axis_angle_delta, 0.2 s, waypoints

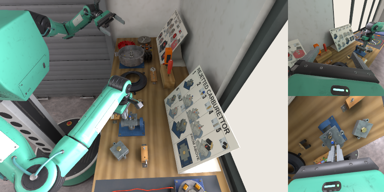R 571 -106 130, 0 0 -100, -32 -95 0, 6. L 475 350 360, 80 -55 -23, -59 -77 -22, 110. Base. Camera 694 -529 764, -4 66 -75, 100 6 0

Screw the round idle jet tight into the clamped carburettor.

right position: 0.2 0.3 -0.1; rotation: 0.00 0.01 -1.00 23.5; gripper: 0.0
left position: 0.0 0.0 0.0; rotation: 0.63 -0.77 -0.07 0.1
base: 0.0 0.0 0.0
